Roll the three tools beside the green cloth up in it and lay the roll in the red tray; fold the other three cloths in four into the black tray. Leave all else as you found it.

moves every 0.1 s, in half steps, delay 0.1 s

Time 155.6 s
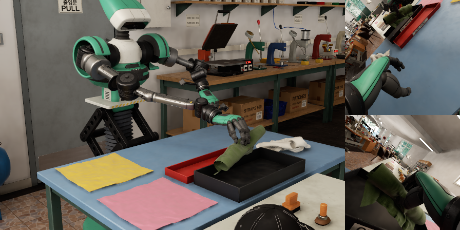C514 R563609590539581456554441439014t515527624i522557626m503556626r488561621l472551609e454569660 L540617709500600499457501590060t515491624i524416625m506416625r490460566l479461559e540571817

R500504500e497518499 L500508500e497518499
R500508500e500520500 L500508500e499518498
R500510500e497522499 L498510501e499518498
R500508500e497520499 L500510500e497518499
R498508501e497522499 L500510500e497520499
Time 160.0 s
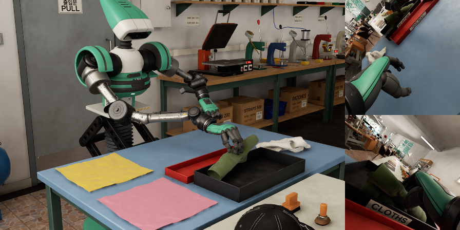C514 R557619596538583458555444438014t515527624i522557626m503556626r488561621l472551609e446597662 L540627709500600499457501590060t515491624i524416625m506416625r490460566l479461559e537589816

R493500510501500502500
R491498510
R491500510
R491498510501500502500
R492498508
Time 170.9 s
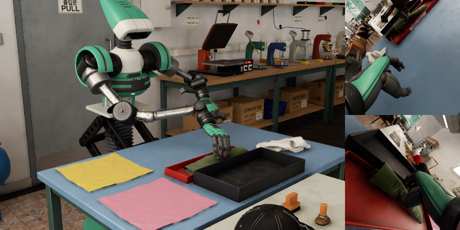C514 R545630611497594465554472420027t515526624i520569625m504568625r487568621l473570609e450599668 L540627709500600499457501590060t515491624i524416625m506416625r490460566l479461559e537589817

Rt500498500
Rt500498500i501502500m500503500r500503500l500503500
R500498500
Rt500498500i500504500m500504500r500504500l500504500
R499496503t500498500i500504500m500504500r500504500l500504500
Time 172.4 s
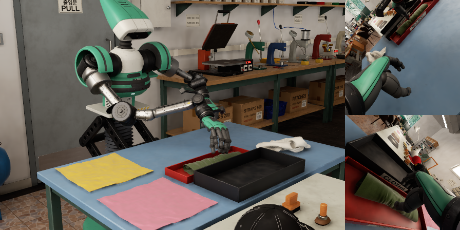C514 R543621612497594465554472420055t514512624i521582625m504582625r487582621l473585610e449599667 L540627709500600499457501590060t515491624i524416625m506416625r490460566l479461559e537589816

R498488501
hold
hold
hold
R498494501504496498500
R496488500509492496500e486496482
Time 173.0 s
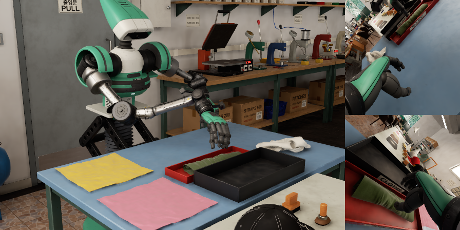C514 R543619612497594466554472420055t514512624i521582625m504582625r487582621l473585610e449598666 L540627709500600499457501590060t515491624i524416625m506416625r490460566l479461559e537589816

R488482499517488495500e477490467
R483476496524484494500e471488460
R476474495526484495500e467488460
R472472495526484495500e468492468
R466474497523488497500e472496477
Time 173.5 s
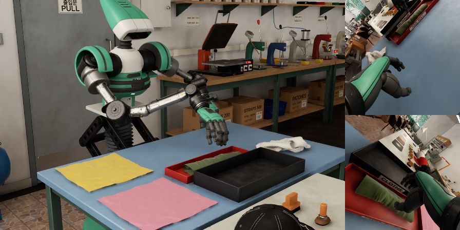C514 R539614612505598483562484423055t514511624i521582625m504582625r487582621l473585610e442596657 L540627709500600499457501590060t515491624i524416625m506416625r490460566l479461559e537589816

R462480497518492501500
R456482493512496503500
R448484490509498505500
R436486489507498506500
R427488484507500506500
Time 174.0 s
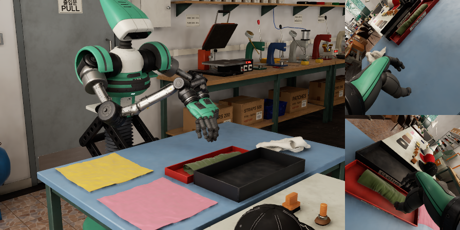C514 R528609611504600495566494425055t514511624i521582625m504582625r487582621l473585610e434597653 L540627709500600499457501590060t515491624i524416625m506416625r490460566l479461559e537589817

R427490482506500504500
R429492483504500505500
R443496486
R458496490
R479500496503500501500
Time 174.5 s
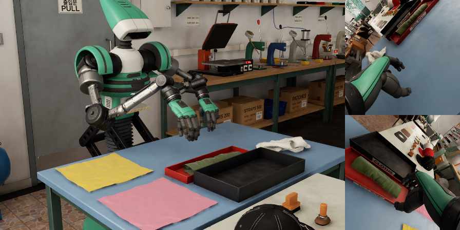C514 R511607607501600499567499425056t514511624i521582625m504582625r487582621l473585610e423599651 L540627709500600499457501590060t515491624i524416625m506416625r490460566l479461559e537589817

hold
hold
hold
R500498500
B500496499
B500488497
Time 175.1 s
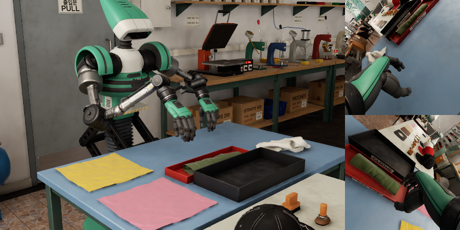C514 R509607607500600500567500425056t514511624i521582625m504582625r487582621l473585610e422599650 L540627709500600499457501590060t515491624i524416625m506416625r490460566l479461559e537589816

B500478495
B500469493
B500461491
B500454489
B499448488
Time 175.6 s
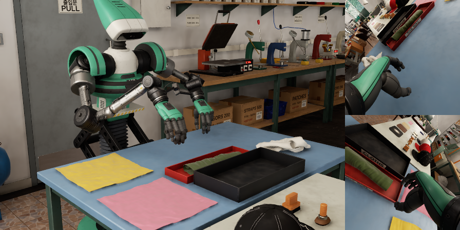C514 R496607595500600500565500424056t514511624i521582625m504582625r487582621l473585610e408599638 L530627696500600499459501591060t515491624i524416625m506416625r490460566l479461559e527589801

B499443487
B499439486
B499436485
B499435485
B499435485
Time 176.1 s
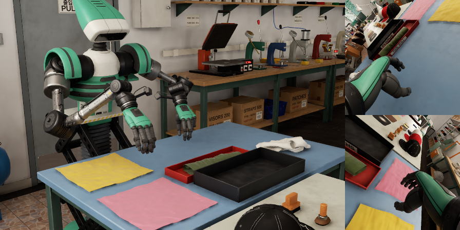C514 R467607569500600500561500421056t514511624i521582625m504582625r487582621l473585610e381599617 L506627669500600499464501593060t515491624i524416625m506416625r490460566l479461559e508589773

B500436485
B499439485
B499443486
B499448488
B500454490
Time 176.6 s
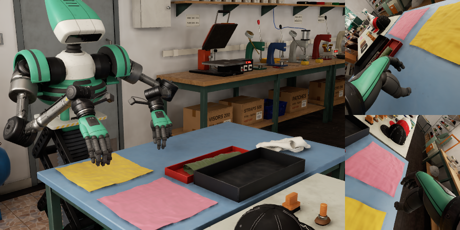C514 R436607544501600500557500418056t514511624i521582625m504582625r487582621l473585610e353599597 L480627642500600500469500595060t515491624i524416625m506416625r490460566l479461559e488589747

B500462491
B500470492
B500478495
B500487497
hold
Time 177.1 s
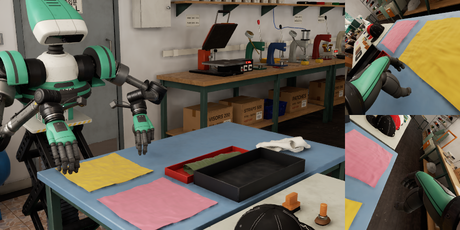C514 R419607532501600500554500416056t514511624i521582625m504582625r487582621l473585610e340599588 L465627628500600500471500596060t515491624i524416625m506416625r490460566l479461559e478589735

hold
hold
hold
hold
hold
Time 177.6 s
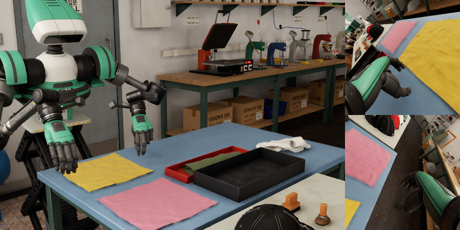C514 R419607532500600500554500416056t514511624i521582625m504582625r487582621l473585610e340599588 L465627628500600499471501596060t515491624i524416625m506416625r490460566l479461559e478589735

Rt501498501i500503501m500501500
Rt500492501i501509501m500506500r500489497l500497500
Rt500484501i502517501m501514501r501469484l503475496
Rt500480499i502518499m502520501r502459459l507457477
Rt501485498i501510499m502518500r502472453l506460457
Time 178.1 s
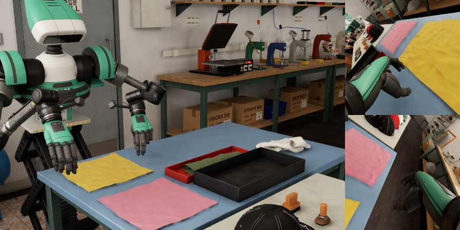C514 R419607532500600500554500416080t514499626i523597627m505592626r488559611l474568608e340599588 L465627628500600499471501596060t515491624i524416625m506416625r490460566l479461559e478589735

Ri501506498r502489467l504481459
Rt500497499r501499487l500498477
Rm500501499l500502490
Rt500501500i500496501m500498499r500501496l500501495 Lt500496500i500502500m500502500
R499500507500498500500t500507501i500490501m500493499 L500500500500498500500t500493500i500505500m500505500
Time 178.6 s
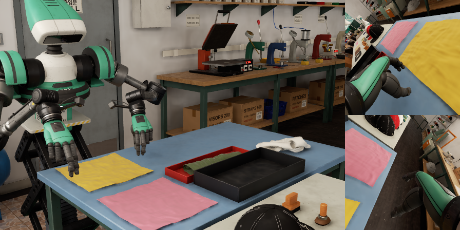C514 R419607532500600500554500416096t515488623i524606624m506606625r490540570l479539562e340599588 L465627628500600499471501596060t515491624i524416625m506416625r490460566l479461559e478589735

R498502516500496500500t500512501i500485501m500488500 L499500498500496500500i500505500
R497504528500492500500t500515501i500488500m500487500r500500499 L497500497500492500500t500495500i500505500m500505500
R495506537500490500500t500513501i500489500m500487501 L495498498500488500500t500499500i500501500m500501500
R494508546500488500500t500513500i500489500m500488500 L494498496500486500500t500494500i500503500m500503500r500500499l500500499
R494512555500486500500t500513500i500489500m500488500 L493500494500484500500t500501500i500501500m501500500r499500500l500500501
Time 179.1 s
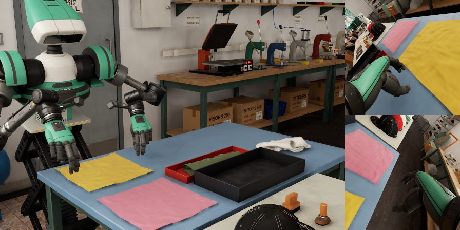C514 R418608538501600500559499419067t515505625i524586626m506589625r490540566l479539560e336602590 L465627627500600499465501594047t515484624i524421625m506421625r490460566l479461559e478591733

R492514560500486500500i500496500m500489500 L492500492502484499500t500495500i500504500m500503500r500500499l500500499
R491518563503486501500t500503500i500496500m500495500 L490500493502484499500t500501500i500501500m500501500r500500501l500500501
R493520562503486501500t500502500m500497500 L490502493500484500500
R492522560500488500500t500502500i500497500r500500499 L488502492500486500500
R492524560500490500500t499500500i500499500 L489502494500488500500
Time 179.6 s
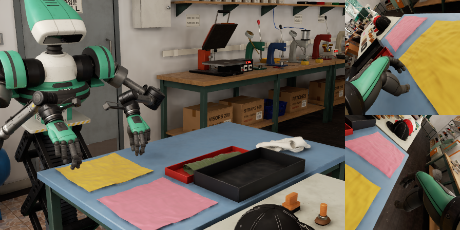C514 R416612554500600500569500427046t515516625i524577626m506577625r490540566l479539560e329608596 L462627626500600500452500588043t515482624i524424625m506424625r490460566l479461560e476596728

R491526559500492500500t500501500i500498500m500499500 L488502492500490500500
R492526556i500500499 L488504492500492500500
R492528556503498501500t500501500i500500499 L486504493502492499500
R492530556503498501500i500501500 L488502492502494499500
R491532554 L486502493500496500500
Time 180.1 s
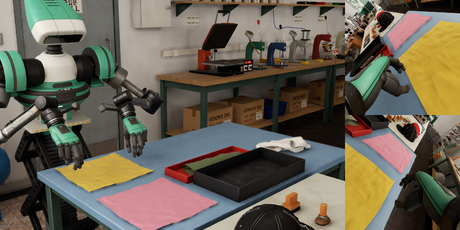C514 R414619569500600500572500431044t515517625i524576625m506576625r490540566l479539560e323612602 L459628624500600500445500583044t515482624i524424625m506424625r490460567l479461560e474599723

R492536552 L486504493
R491538548 L486506493500498500500
R492534541 L488510492
R493530534 L489514494
R496524526 L490514498
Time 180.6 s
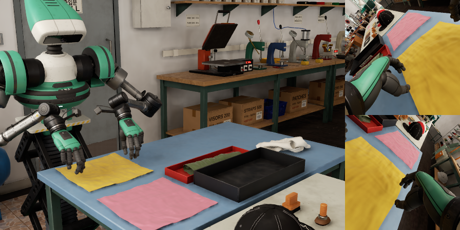C514 R412628581500600500573500431044t515517625i524577625m506576625r490540566l479539560e317615609 L456630622500600500443500582044t515482624i524424625m506424625r490460567l479461560e472602720

R497518519 L493510499
R499510512
hold
hold
hold
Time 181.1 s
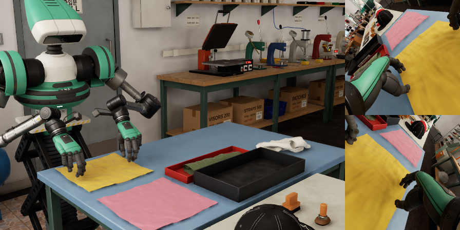C514 R411632584500600500573500431044t515517625i524577625m506576625r490540566l479539560e315616611 L455632621500600500443500582044t515482624i524424625m506424625r490460567l479461560e472602720

hold
R500506500 L499506498
R498514501 L499514498
R497518499 L499518498
R499516498 L500516500
R500510500 L500510500
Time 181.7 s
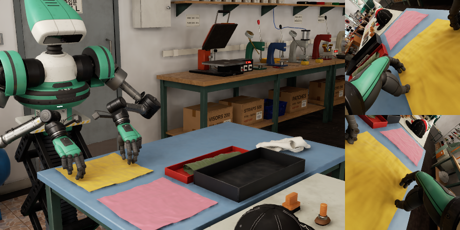C514 R411635584500600500573500431044t515517625i524577625m506576625r490540566l479539560e314616611 L455635621500600500443500582044t515482624i524424625m506424625r490460567l479461560e471603720

hold
R500500500 L500500500
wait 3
R500500500 L500500500
R500504500 L500504500
R500506500 L500506500
R500506500 L500506500
